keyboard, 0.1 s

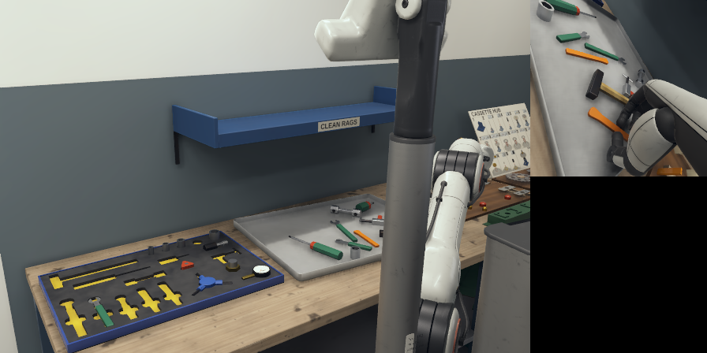R 473 613 1439, 3 99 15, -89 -4 45, 2, tips 24 49 154, 26 83 156, 9 62 105, -14 57 94, -30 56 85. Base. Camera 1436, 0 29 96, 100 1 0

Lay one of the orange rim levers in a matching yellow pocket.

> r2 x2 middle 0 0 -2 ring 0 0 -1 little 0 0 -1
